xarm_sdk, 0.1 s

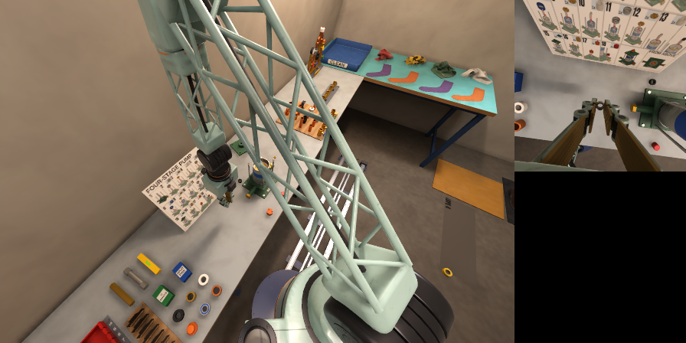R 456 334 956, 0 1 -100, 82 -58 -1, 18. Base. Head -2 55. Camera 52 207 1762, 58 -2 -82, -4 -100 0
arm.set_servo_cartesian([455.7, 334.2, 955.6, -179.7, -0.4, 54.8])
arm.set_gripper_position(88)
base.move(0.0, 0.0, 0.0)
head.move(-2.2, 54.7)

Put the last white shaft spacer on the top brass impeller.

arm.set_servo_cartesian([486.8, 308.0, 988.6, -179.8, 0.0, 54.8])
arm.set_gripper_position(61)
base.move(-0.1, 0.0, 0.0)
